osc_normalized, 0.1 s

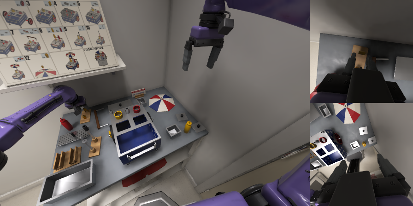R 477 -261 406, 0 0 -100, 0 -100 0, 94. L 715 361 60, 40 8 -92, 18 -98 0, 34. Base. Head -12 43. Camera 131 -17 572, 71 -15 -68, -21 -98 0

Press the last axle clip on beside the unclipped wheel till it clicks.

[0.000, 0.000, 0.000, 0.000, 0.000, 0.000, -1.00, 0.006, 0.002, -0.036, 0.000, 0.000, 0.000, 0.28, 0.000, 0.000, 0.000, 0.000, 0.000]
